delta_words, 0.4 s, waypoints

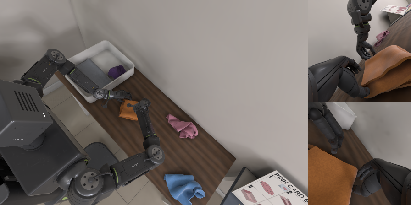R 49 1006 477, 0 100 0, 37 0 93, 22, tips 13 22 105, 18 56 105, 3 57 105, -10 58 102, -23 60 92. L -67 995 513, 48 87 9, -86 49 -16, 47, tips 13 -9 104, 18 -69 105, 3 -69 105, -11 -70 103, -22 -69 93. Base. Camera 1828, 11 89 45, 99 -13 0

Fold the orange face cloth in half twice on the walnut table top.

R left 6 away 1 close 1t500500499i500500500m500500500r500500500l500500500 L down 1 tipaway 0 open 5t501504500i500500500m500501500r500500500l498497499 B500500500
